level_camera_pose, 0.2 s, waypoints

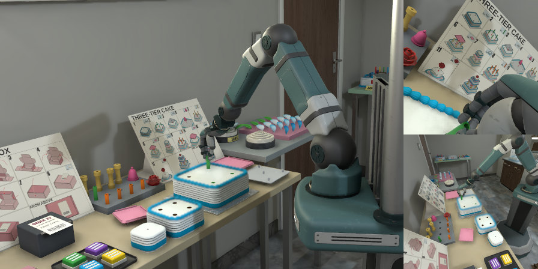R -1 523 1698, -5 99 10, -50 -11 86, 6, tips 15 36 124, 24 57 125, 7 57 125. Base. Camera 1413, -1 25 97, 100 5 0
R500631675495599510450489586006t500500500i500500500m500500500 B500500500

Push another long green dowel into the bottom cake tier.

R500636675495599510450489586000t500506498i500498500m500498499
